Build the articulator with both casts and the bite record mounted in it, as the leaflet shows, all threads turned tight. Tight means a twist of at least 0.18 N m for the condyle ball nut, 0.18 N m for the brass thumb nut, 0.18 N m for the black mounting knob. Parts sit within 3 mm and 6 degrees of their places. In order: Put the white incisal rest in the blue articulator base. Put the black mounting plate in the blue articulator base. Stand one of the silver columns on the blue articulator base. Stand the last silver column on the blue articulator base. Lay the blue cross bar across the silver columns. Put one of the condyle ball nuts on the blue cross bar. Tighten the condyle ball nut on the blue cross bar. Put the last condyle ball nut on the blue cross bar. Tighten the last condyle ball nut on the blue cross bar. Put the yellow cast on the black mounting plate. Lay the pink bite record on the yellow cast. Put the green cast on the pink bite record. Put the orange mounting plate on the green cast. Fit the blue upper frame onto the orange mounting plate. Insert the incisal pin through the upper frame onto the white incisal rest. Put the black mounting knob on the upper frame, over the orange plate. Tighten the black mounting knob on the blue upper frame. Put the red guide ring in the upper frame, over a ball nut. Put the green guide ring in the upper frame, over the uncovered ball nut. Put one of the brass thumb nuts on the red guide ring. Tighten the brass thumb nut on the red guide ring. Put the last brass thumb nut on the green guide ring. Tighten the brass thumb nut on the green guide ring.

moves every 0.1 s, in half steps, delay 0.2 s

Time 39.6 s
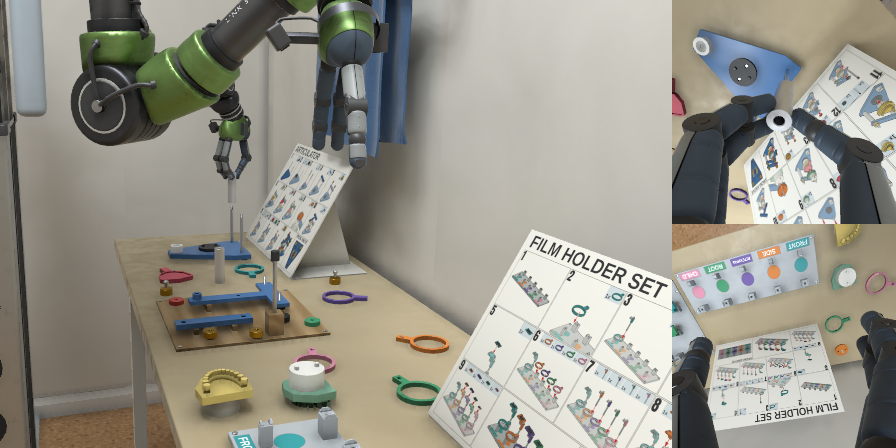C512 R505518451499600500478499597126t500425646i512574647m488574647e433511489 L435568716497600495562506578011t500513644i512485646m488486646e400506623

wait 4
L499496496
hold
hold
hold
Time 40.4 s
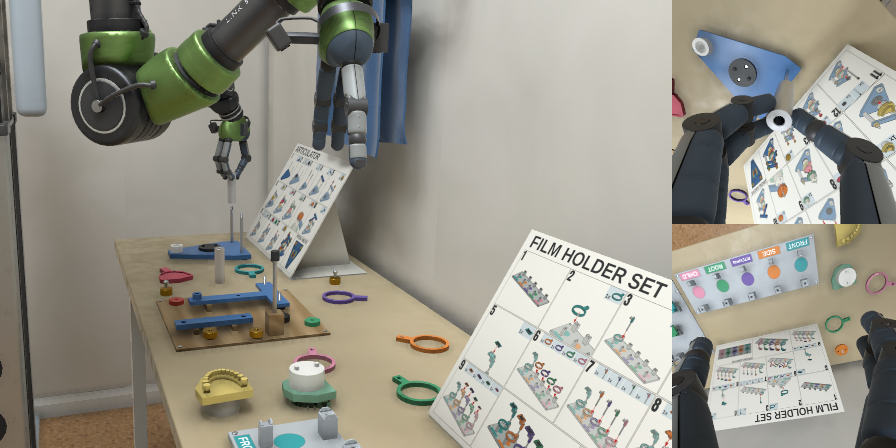C512 R505518451499600500478499597126t500425646i512574647m488574647e433511489 L435568716497600496562506578011t500513644i512485646m488486646e400506622

L500504498496500501500
L500508498494502501500
L500510498
L498510498
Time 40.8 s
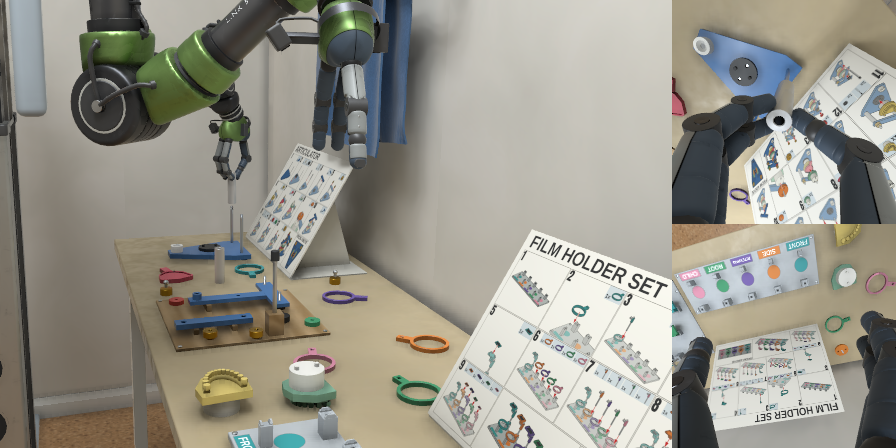C512 R505518451499600500478499597126t500425646i512574647m488574647e433511489 L435568716496600494562507578011t500513644i512485646m488486646e400506623

L498510498t500483492i500516493m500515493
L498510498
hold
hold
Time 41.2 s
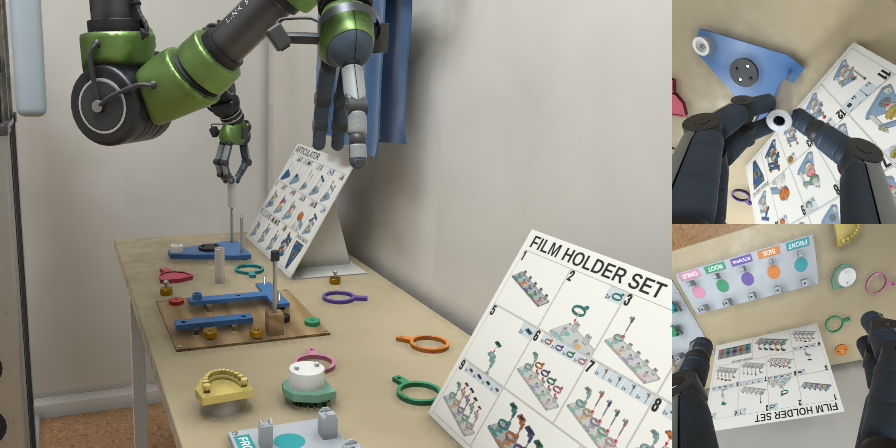C512 R505518451499600500478499597126t500425646i512574647m488574647e433511489 L435571716496600493563508578011t500513644i512485646m488486646e401505624

hold
L500518498
L500538498
L500558498
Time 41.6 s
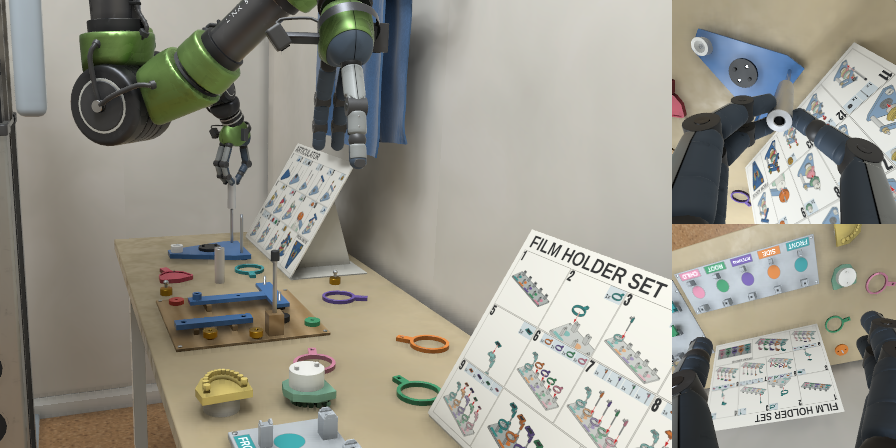C512 R505518451499600500478499597126t500425646i512574647m488574647e433511489 L435571716496600493563508578011t500513644i512485646m488486646e401505624

L498566498
L498570498
L498570498
L498560498
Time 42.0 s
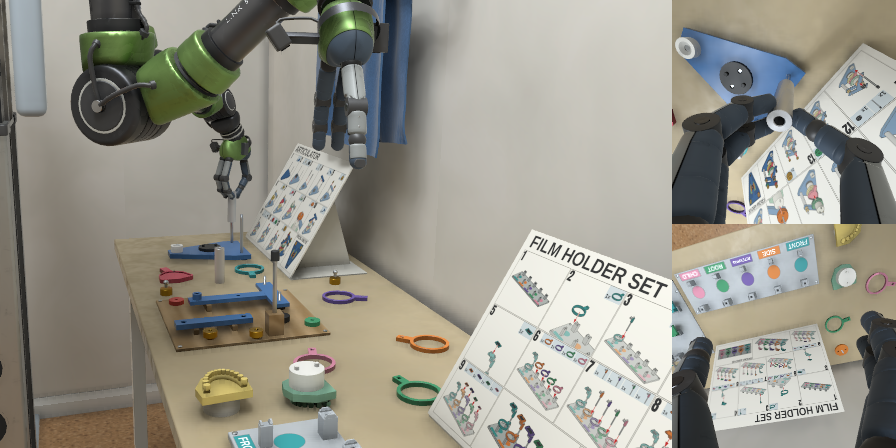C512 R505518451499600500478499597126t500425646i512574647m488574647e433511489 L435582716496600493563508578011t500513644i512485646m488486646e401504626

L500548498
L499532496
L500520498
hold
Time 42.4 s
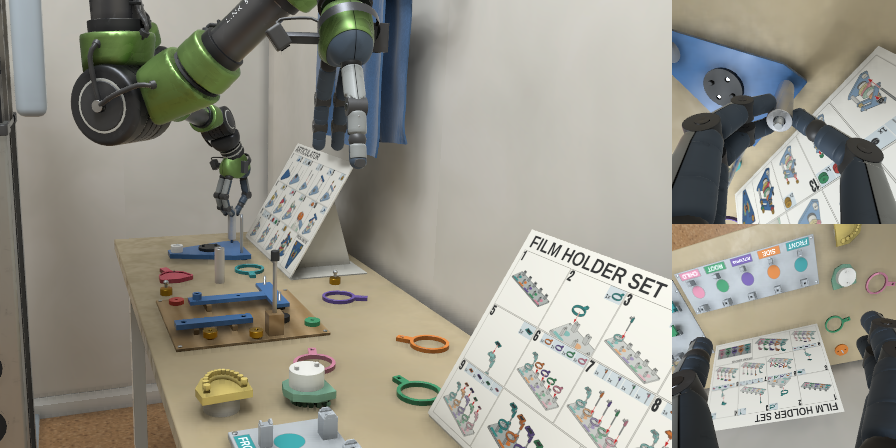C512 R505518451499600500478499597126t500425646i512574647m488574647e433511489 L435593716496600493563508578011t500513644i512485646m488486646e403502630

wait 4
Lt500492497i500508497m500508497
Lt500501500i500501500m500501500
Lt500501500i500499500m500499500
Lt500502500i500498500m500497500
Lt500503500i500496500m500496500
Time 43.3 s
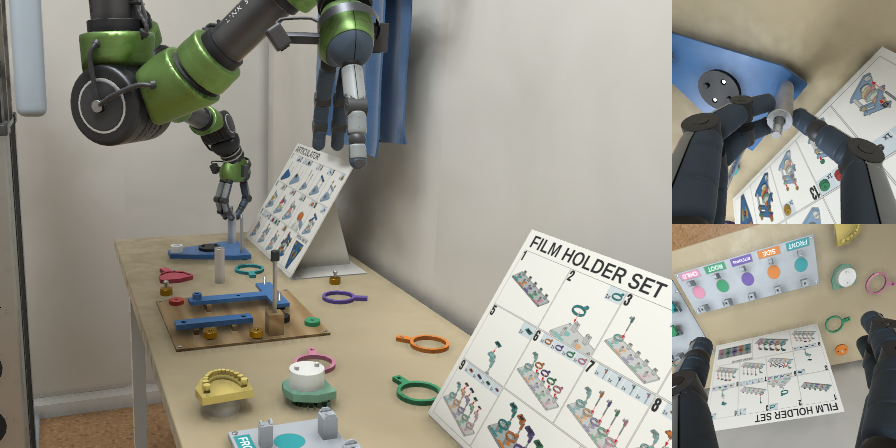C512 R505518451499600500478499597126t500425646i512574647m488574647e433511489 L435595716496600493563508578014t500515644i512483646m488485646e403502631

Lt500509500i500492500m500491500
Lt500510501i500490500m500491501
Lt500508501i500494500
hold
hold
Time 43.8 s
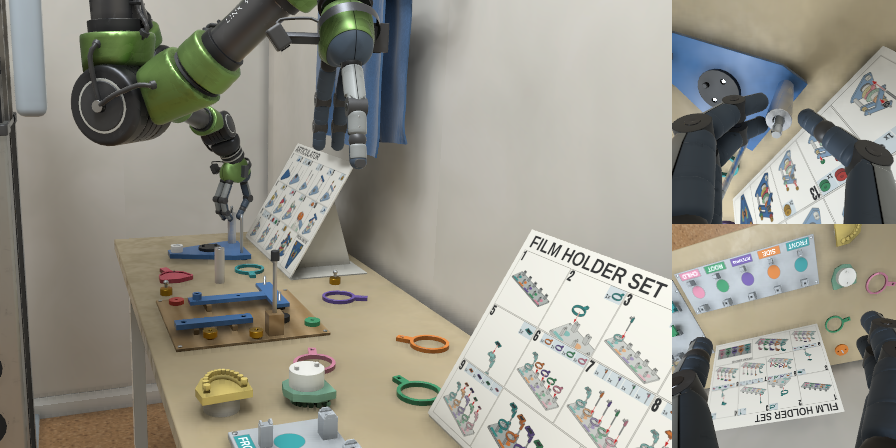C512 R505518451499600500478500597126t500425646i512574647m488574647e433511488 L435595716496600493563508578029t500523645i512476646m488477646e403502631

Lt500501500m500499500
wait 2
L498476498
L499454496
L501436485500510500500
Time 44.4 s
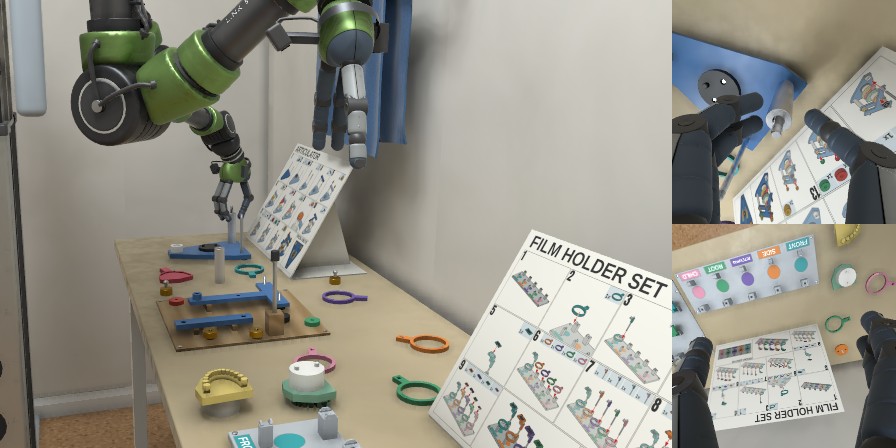C512 R505518451499600500478499597126t500425646i512574647m488574647e433511489 L435595716496600493563508578036t500527645i512474646m488474647e403502631

L505434468500522498500
L511448438499544496500
L518466410501564496500
L518480394501576496500
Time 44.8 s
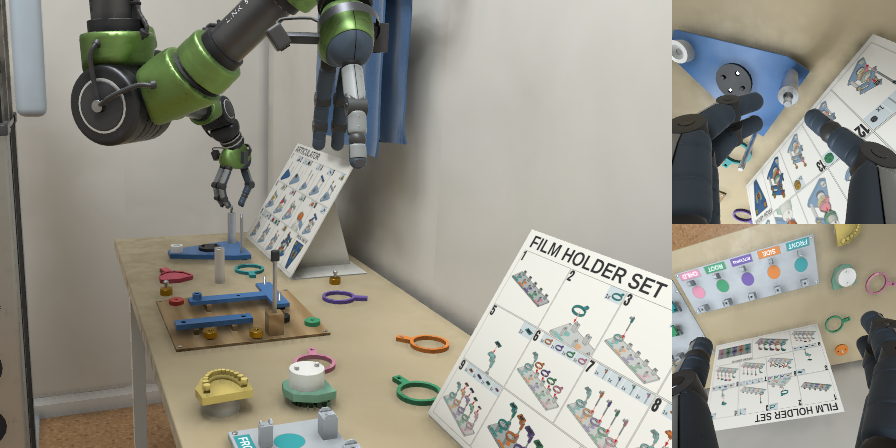C512 R505518451499600500478500597126t500425646i512574647m488574647e433511489 L436584713496600493569508572036t500527645i512474646m488474647e401504625

L517484390501582494500
L515486390501584494500
L513488391501584496500
L509492392501582496500
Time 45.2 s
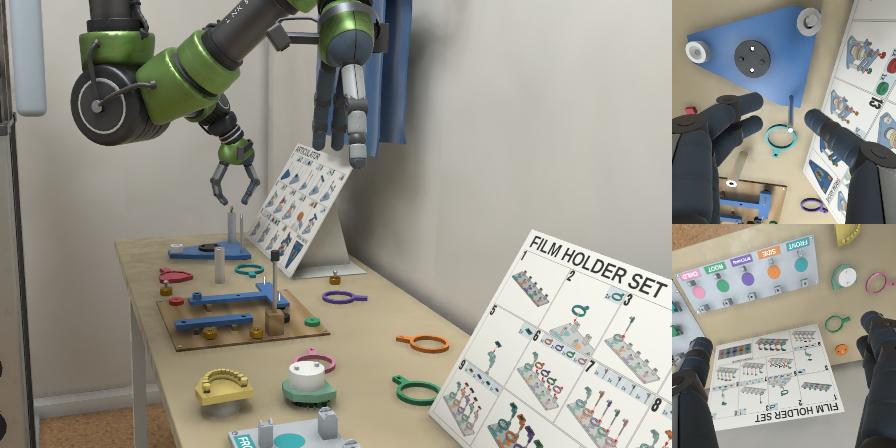C512 R505518451499600500478500597126t500425646i512574647m488574647e433511489 L439580695496600496594505534036t500527645i512474646m488474647e398509612

L508494394500582498500
L504500395500582498500
L502502395500584498500
L500506396500584498500
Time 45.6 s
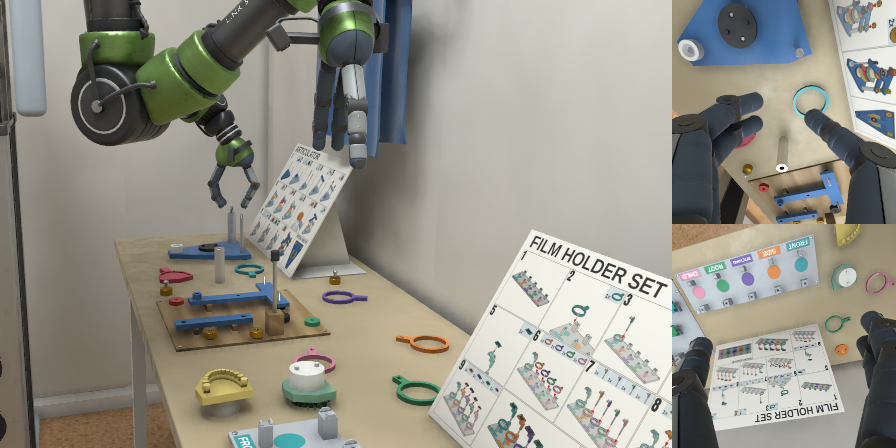C512 R505518451499600500478499597126t500425646i512574647m488574647e433511488 L441579676497600500599503484036t500527645i512474646m488474647e394511600

L497508400500582500500
L495510403500582500500
L494508405500582502500
L490508408500580502500
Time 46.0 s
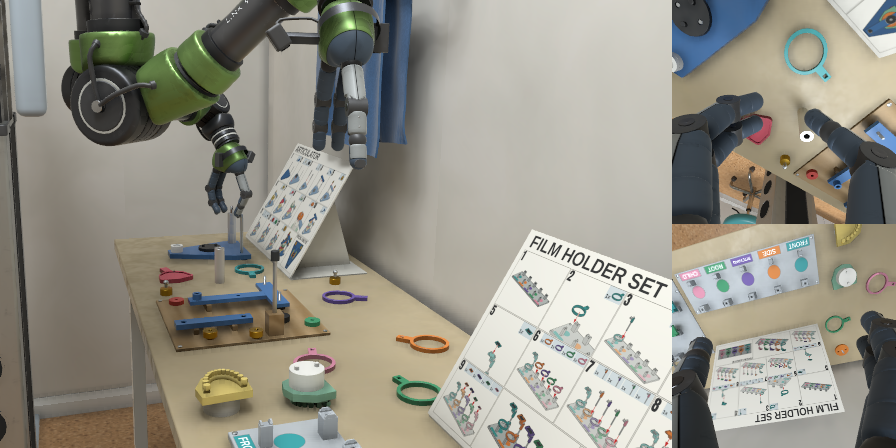C512 R505518451499600500478499597126t500425646i512574647m488574647e433511488 L441580658498600503578504437036t500527645i512474646m488474647e391511592

L491508418500574502500
L490518437500556502500
L493524459500536500500
L496520480500518500500
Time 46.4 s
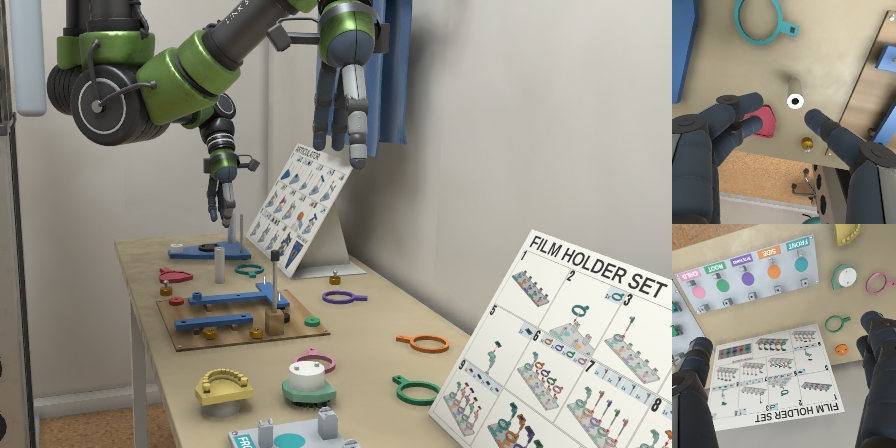C512 R505518451499600500478499597126t500425646i512574647m488574647e433511488 L440581642498600505539505408036t500527645i512474646m488474647e387511585

hold
hold
hold
hold
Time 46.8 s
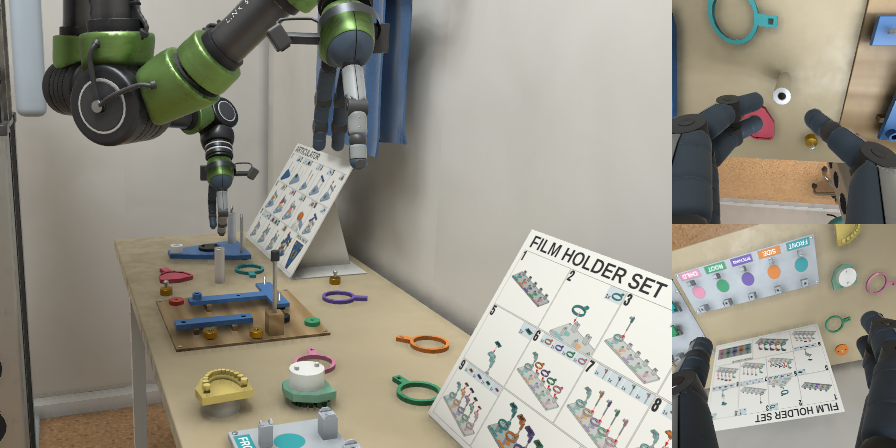C512 R505518451499600500478499597126t500425646i512574647m488574647e433511488 L439584638499600506528506404036t500527645i512474646m488474647e385510584

L498500498
hold
L496502501
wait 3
L498518498
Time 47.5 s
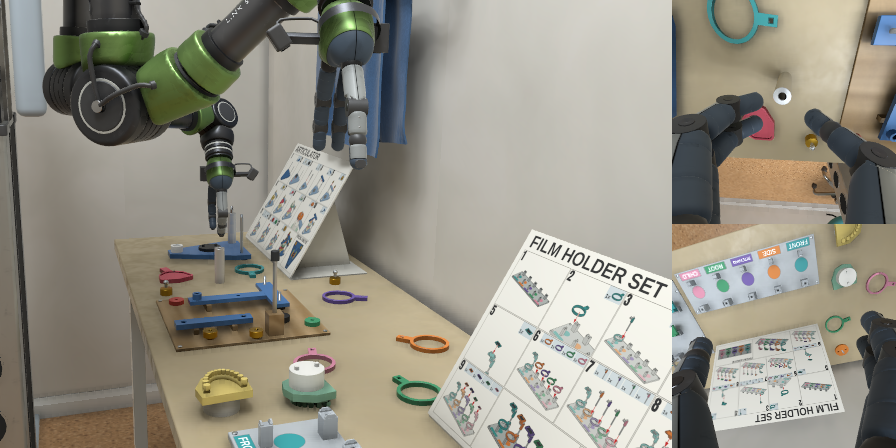C512 R505518451499600500478499597126t500425646i512574647m488574647e433511488 L439585638499600505529506404036t500527645i512474646m488474647e385510584

L498538498498500500500
L498554498
L498560500
L498552500
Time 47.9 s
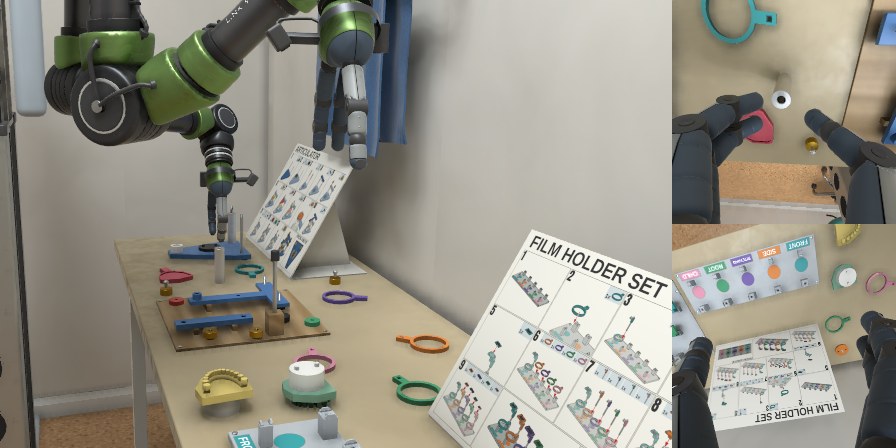C512 R505518451499600500478499597126t500425646i512574647m488574647e433511488 L439589638498600505529505404036t500527645i512474646m488474647e386511585

L498538500
L498520500
hold
hold
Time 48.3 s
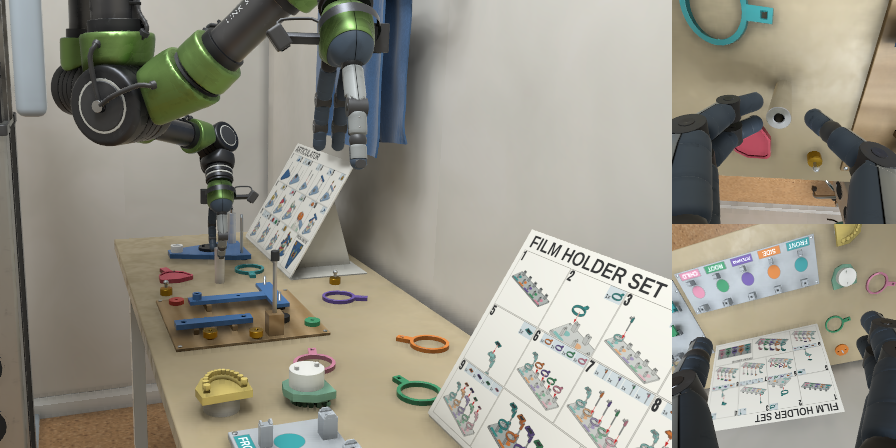C512 R505518451499600500478499597126t500425646i512574647m488574647e433511488 L439598638498600504529505404036t500527645i512474646m488474647e388511587

hold
Lt500496500i500504500m500505500
Lt500488500i500511500m500513500
Li500511500
Lt500498500i500501500m500502499
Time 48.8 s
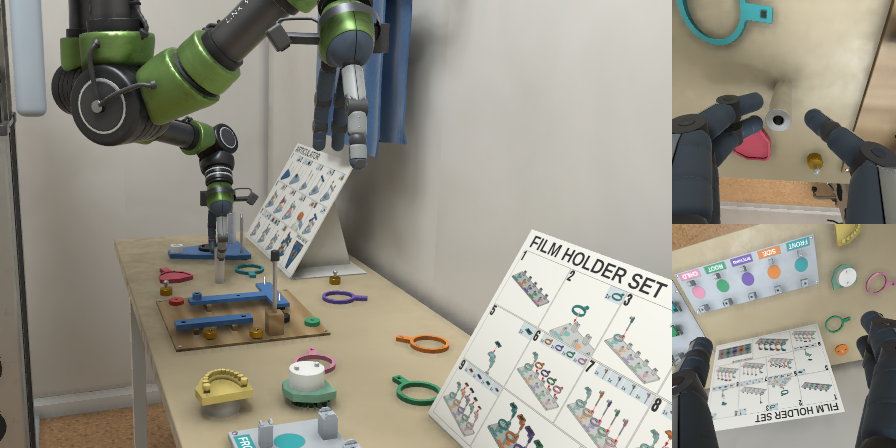C512 R505518451499600500478499597126t500425646i512574647m488574647e433511488 L439598638498600505529505404035t500527645i512474646m488475647e388511588

Lt500492497i500507498m500507497
Lt500484493i500512495m500513495
Lt500479491i500517494m500517494
Lt500482492
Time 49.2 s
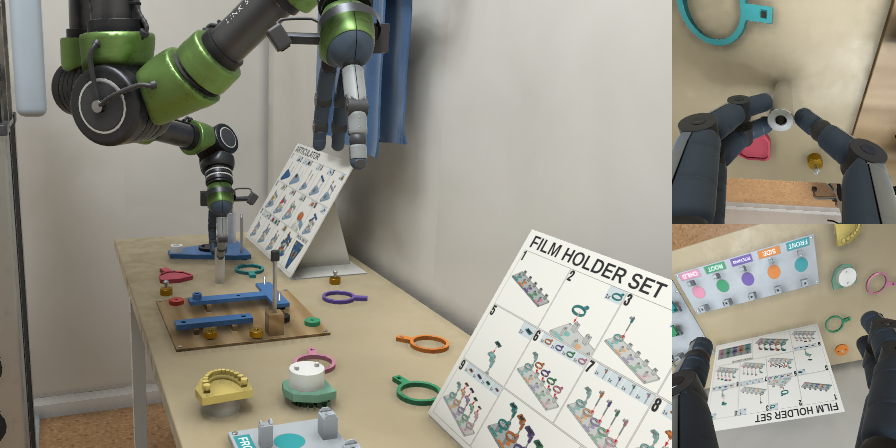C512 R505518451499600500478499597126t500425646i512574647m488574647e433511488 L439598638498600505529505404017t500517645i512482646m488484646e388511588

L498496498
L498486500i500515494
L498470502500498500500
L499450516500490500500
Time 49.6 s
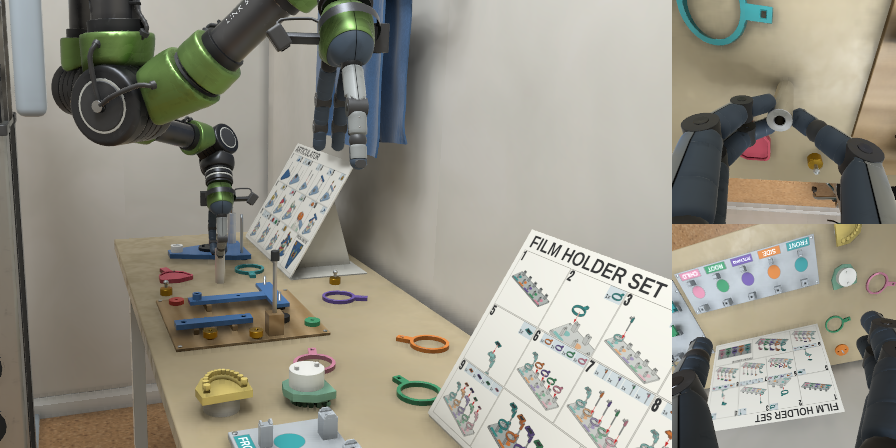C512 R505518451499600500478499597126t500425646i512574647m488574647e433511488 L439598638498600505529505404011t500514644i512484646m488487646e388511587

L501434533500478500500
L504418554500468500500
L506408568500462500500
L509404578500458500500
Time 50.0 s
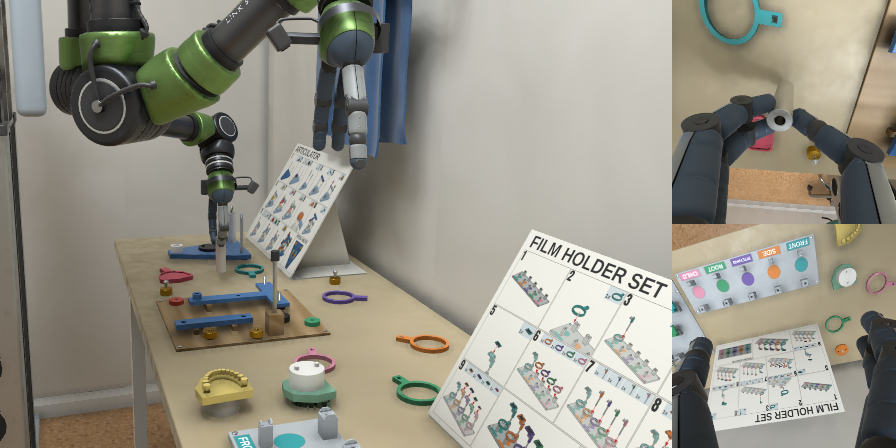C512 R505518451499600500478499597126t500425646i512574647m488574647e433511488 L439591641498600504534505406011t500514644i512484646m488487646e387511587

L508410586500458500500
L508420596500460500500
L508434605500462500500
L510454612500468500500
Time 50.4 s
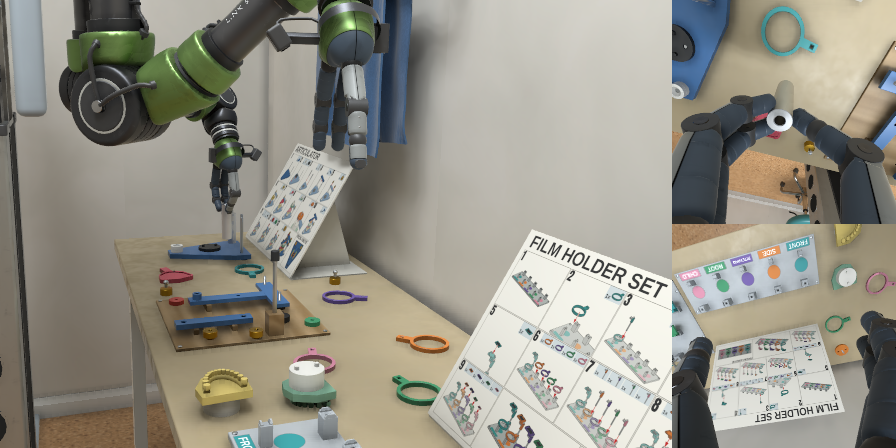C512 R505518451499600500478499597126t500425646i512574647m488574647e433511488 L441574654497600504556505417011t500514644i512484646m488487646e391511592

L511474616500472500500
L511490608500478500500
L510502594502484502500
L506510568502490502500
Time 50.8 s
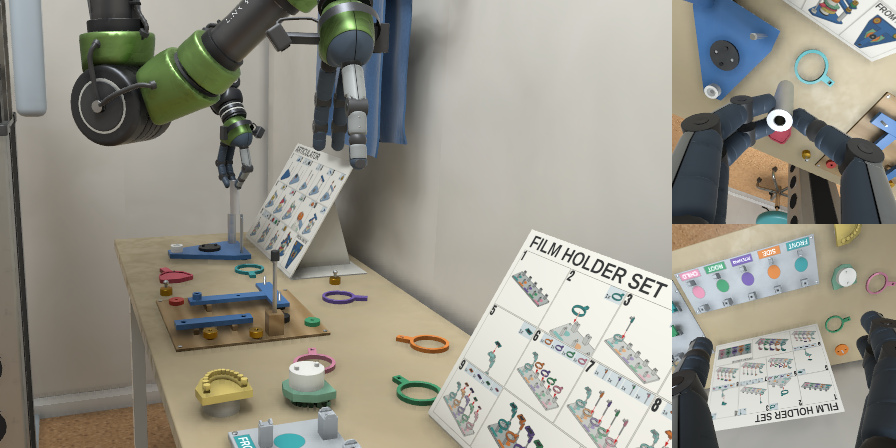C512 R505518451499600500478499597126t500425646i512574647m488574647e433511488 L443565674496600503572504431011t500514644i512485646m488487646e397510606

L504514546502494500500
L501510522
hold
hold
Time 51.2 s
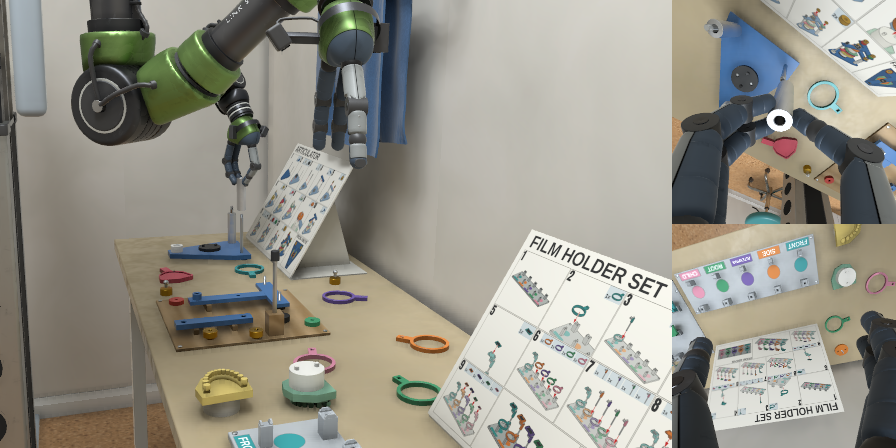C512 R505518451499600500478499597126t500425646i512574647m488574647e433511489 L445567688496600502578505437011t500514644i512485646m488487646e401507618

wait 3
L500498498
hold
Lt500484493m500515494
hold
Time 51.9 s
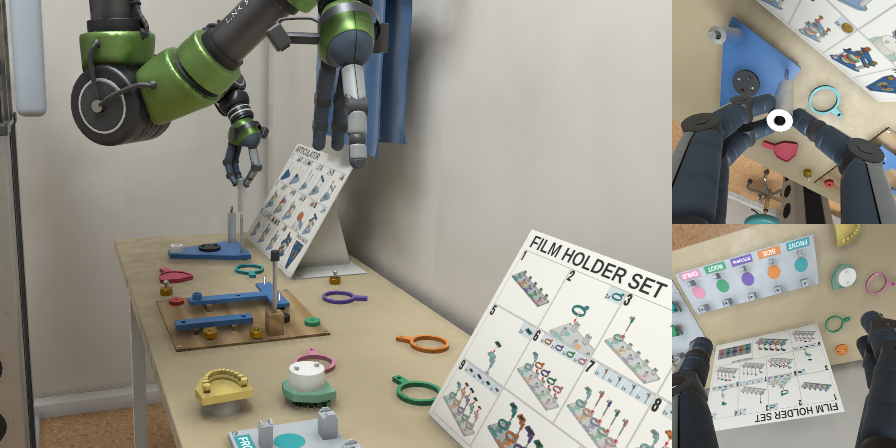C512 R505518451499600500478499597126t500425646i512574647m488574647e433511489 L445568690496600503578505437011t500514644i512485646m488487646e402507619

hold
L498504498501498504500
L497508497501498506500
L499510496
L499508496
L498510498
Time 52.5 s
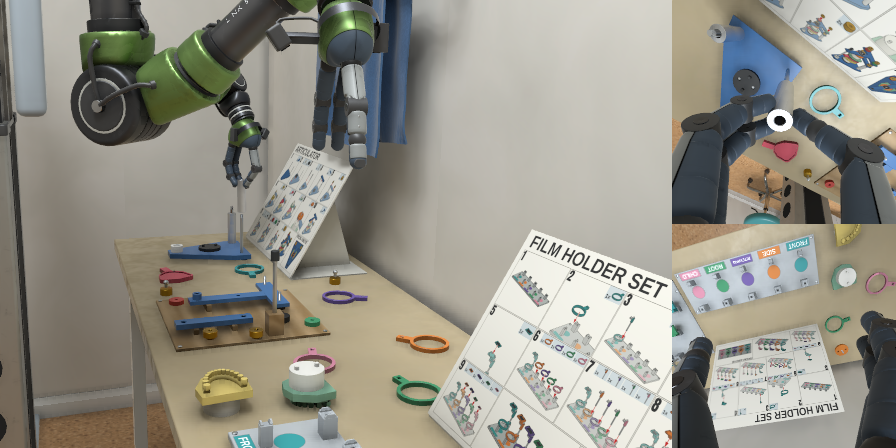C512 R505518451499600500478499597126t500425646i512574647m488574647e433511489 L445569689494600503578506438011t500514644i512485646m488487646e402507619

L498510498
L498508498
hold
hold
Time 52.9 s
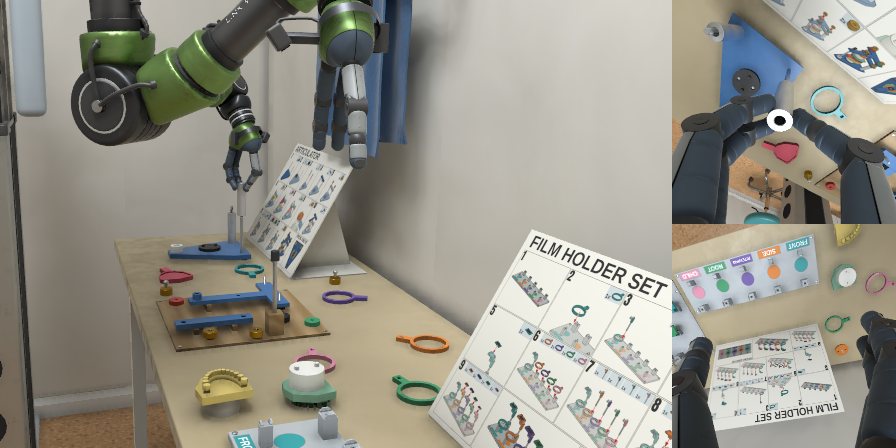C512 R505518451499600500478499597126t500425646i512574647m488574647e433511489 L445571689493600503578507438011t500514644i512485646m488487646e402507619

hold
L498516498
L498538498
L498558498
L500566498
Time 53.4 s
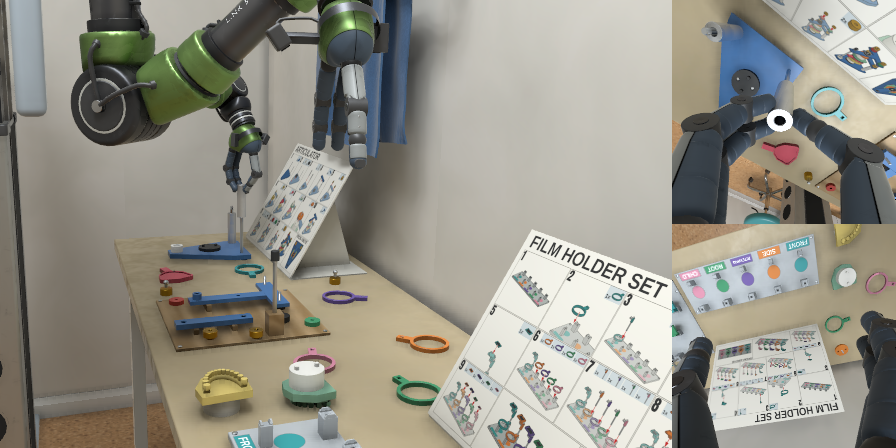C512 R505518451499600500478499597126t500425646i512574647m488574647e433511489 L445572689493600503578507438011t500514644i512485646m488487646e402507619

L500570498
L498570498
L498560498502500500500
L498546498
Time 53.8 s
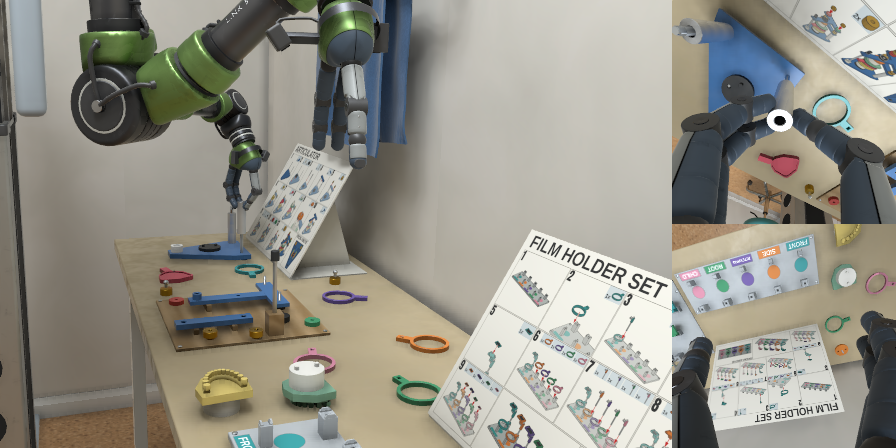C512 R505518451499600500478499597126t500425646i512574647m488574647e433511489 L445584689493600503578507438011t500514644i512485646m488487646e403506621

L500532498
L500520498
L500510498
hold
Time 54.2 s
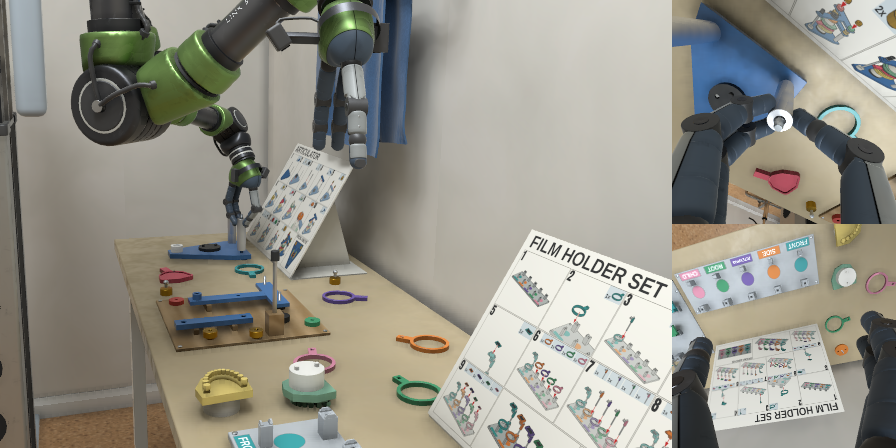C512 R505518451499600500478499597126t500425646i512574647m488574647e433511489 L445593689493600503578508438011t500514644i512485646m488487646e404505624

L498498498
hold
Lt500485494i500516494m500516493
Lt500488495i500512495m500512495
Lt500496499i500504499m500504499
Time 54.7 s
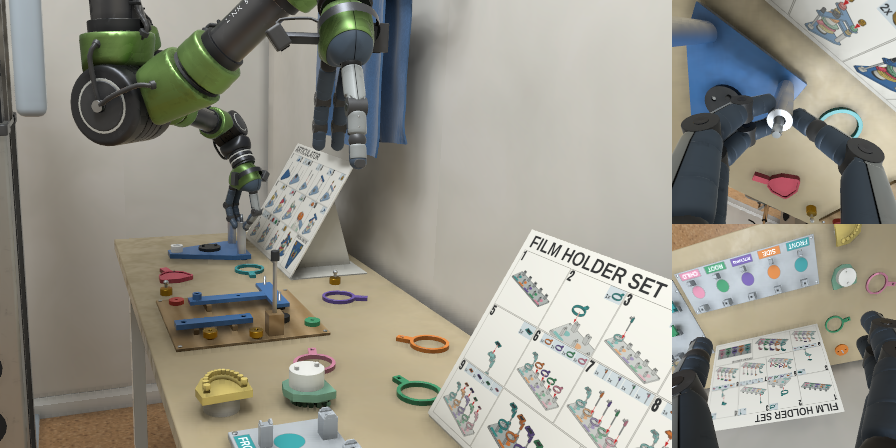C512 R505518451499600500478499597126t500425646i512574647m488574647e433511489 L445595689493600504578508438011t500514644i512485646m488487646e404505624

Lt500501500i500499500m500499500
Lt500502500i500498500m500498500
Lt500503500i500497500m500497500
Lt500504500i500496500m500496500
Lt500509500i500490500m500489500
Lt500509501i500493500
hold
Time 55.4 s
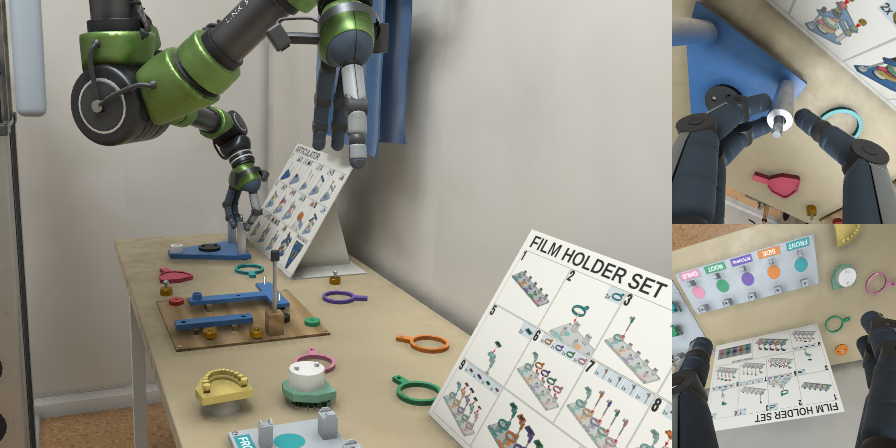C512 R505518451499600500478499597126t500425646i512574647m488574647e433511489 L445595689493600504578508438021t500519644i512480646m488482646e404505624

hold
hold
Lt500501500
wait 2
L500476498t500502500i500498500m500499500
L500454498
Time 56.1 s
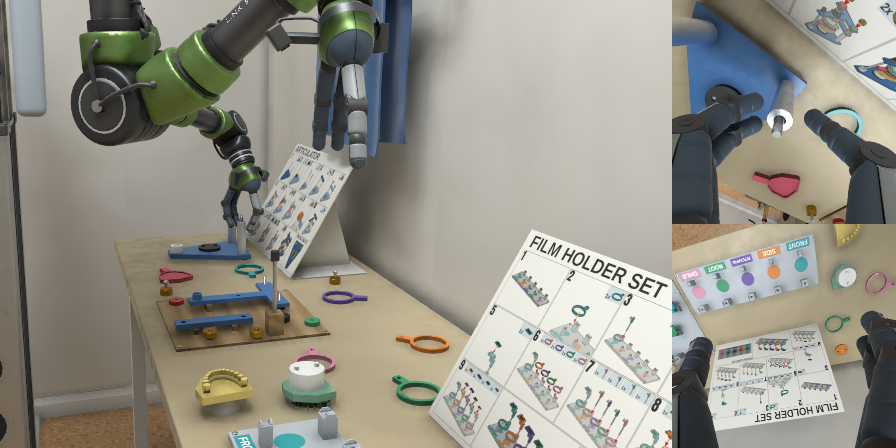C512 R505518451499600500478499597126t500425646i512574647m488574647e433511489 L445595689493600504578508438036t500527645i512474646m488473646e404505624

L501434496500502500500
L508428488
L534442460500506500500
L561464430498510500500
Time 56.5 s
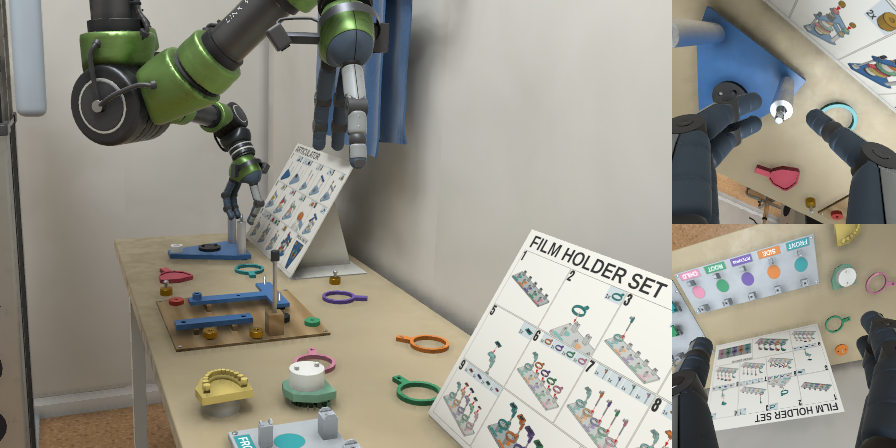C512 R505518451499600500478500597126t500425646i512574647m488574647e433511489 L445588689493600504578508438039t500529645i512472646m488473646e403506621

L576484406498512500500
L578492397500512498500
L573496392500512498500
L566498388500512498500
